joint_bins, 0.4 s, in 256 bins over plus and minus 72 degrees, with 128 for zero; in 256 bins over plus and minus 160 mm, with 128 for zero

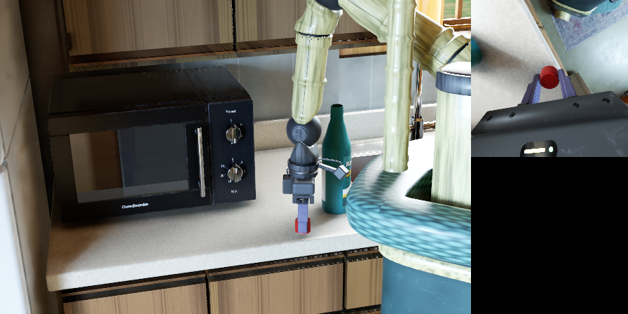R joints -86 55 2 119 -16 5 -15, 74 414 206, 0 2 -100, -88 -47 0, 34. Torso joints 869. Camera -1191 -263 913, 78 52 -35, 55 -84 -4

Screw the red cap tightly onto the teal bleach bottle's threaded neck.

149 105 144 127 122 155 109 0 128
